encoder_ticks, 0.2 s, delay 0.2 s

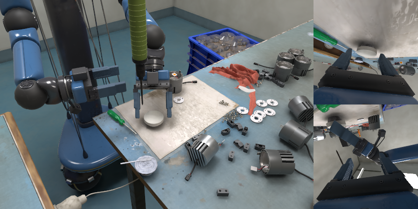R joints 14 16 67 91 -86 -97, 578 -111 127, 31 95 0, -95 31 0, 78. L joints -22 25 65 12 -50 -18, 671 -60 34, 54 -39 -74, 59 81 0, 80. Torso joints 745. Camera 1094 -367 490, -62 47 -63, 61 79 -1
2209,2224,2809,3078,1067,939,78,1800,2337,2789,2188,1479,1838,80,745

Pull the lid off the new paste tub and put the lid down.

2209,2224,2809,3078,1067,939,78,1801,2336,2791,2189,1477,1838,46,745
